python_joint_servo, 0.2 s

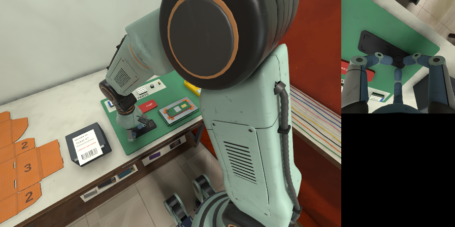R joints -17 14 114 -6 41 -69, 395 125 825, 0 -1 -100, 0 100 -1, 26, tips 0 -22 132, 18 11 132, -18 10 132. Torso joints 144. Base. Camera 46 171 1384, 50 -32 -81, -53 -84 0
arm.servo_j([-0.302, 0.247, 1.985, -0.098, 0.719, -1.201])
arm.gripper.move(0.026)
arm.move_thumb(0.000, -0.022, 0.132)
arm.move_index(0.018, 0.011, 0.132)
arm.move_middle(-0.018, 0.010, 0.132)
torso.move(0.144)
base.move(0.000, 0.000, 0.000)

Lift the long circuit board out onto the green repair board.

arm.servo_j([-0.272, 0.196, 1.981, -0.084, 0.772, -1.244])
arm.gripper.move(0.050)
arm.move_thumb(0.000, -0.033, 0.135)
arm.move_index(0.028, 0.017, 0.135)
arm.move_middle(-0.028, 0.017, 0.135)
